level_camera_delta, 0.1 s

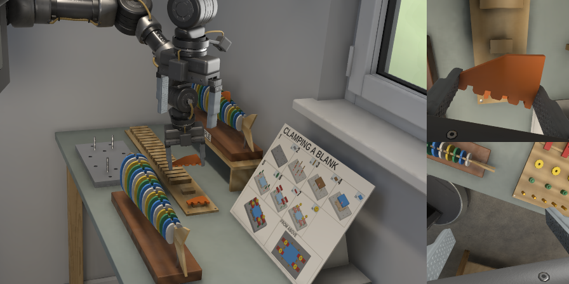R -26 392 1135, 0 100 0, 82 0 -57, 110. L -31 716 1632, 11 99 8, 98 -12 15, 83. Base. Camera 835, 2 37 93, 100 -7 0

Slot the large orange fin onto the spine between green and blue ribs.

R500500500500444500460 L496489488507519493494 B500500500
